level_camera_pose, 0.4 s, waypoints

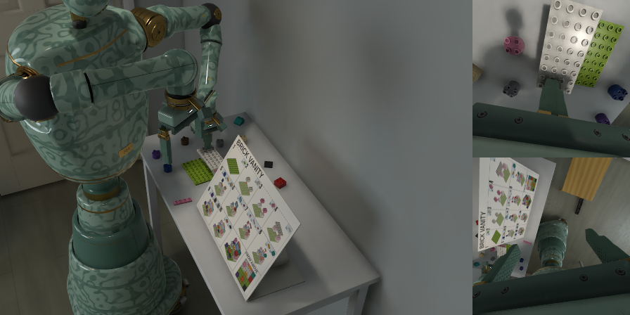R -111 790 1004, 0 100 0, -56 0 -83, 110. L -86 1232 1569, 0 100 1, -88 1 -47, 0. Base. Camera 1302, 1 63 77, 100 -2 0
R472697501500600500444500417110 L479808642500600501412501453000 B500500500

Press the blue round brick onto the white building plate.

R472698501500600500444500417110 L476804641501600502412501453000
